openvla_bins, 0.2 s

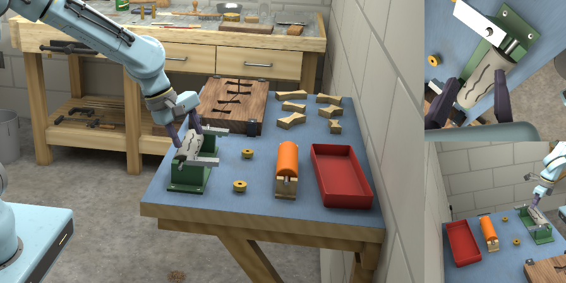R -73 -1 1147, 35 87 34, -74 48 -47, 51. Camera 571, 3 -91 -42

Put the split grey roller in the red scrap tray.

122 127 136 138 157 125 181
